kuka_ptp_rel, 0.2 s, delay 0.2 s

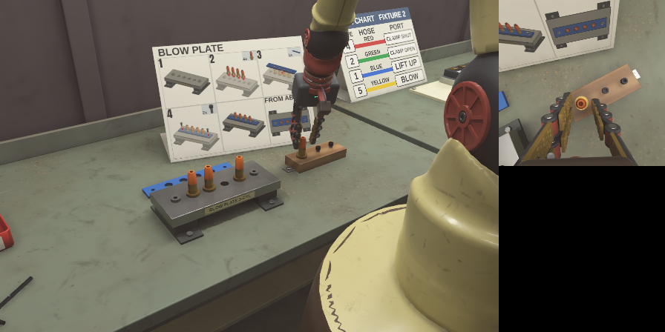R joints 46 20 42 87 3 10 -3, 478 -464 946, 25 -25 -94, -71 -70 0, 32. Torso joints 335. Base. Camera 34 384 1392, 51 -71 -49, -81 -58 0

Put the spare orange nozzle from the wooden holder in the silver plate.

PTP_REL {A1 0.01, A2 0.32, A3 0.04, A4 -0.26, A5 0.07, A6 -0.11, A7 -0.08}
